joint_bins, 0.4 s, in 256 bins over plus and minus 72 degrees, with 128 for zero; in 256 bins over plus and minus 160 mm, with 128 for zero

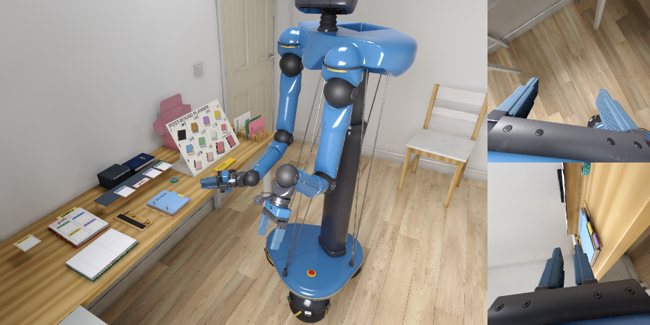R joints -40 5 80 -88 -56 -2, 584 -30 79, 96 -27 -9, -11 -6 -99, 20. L joints 34 4 125 0 -102 149, 445 457 141, 38 25 -89, 10 -97 -23, 94. Torso joints 642. Base. Camera 723 1220 919, -22 -83 -51, -96 28 -4

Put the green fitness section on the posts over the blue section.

128 128 128 128 128 128 56 128 128 128 128 128 128 255 128 60 95 128
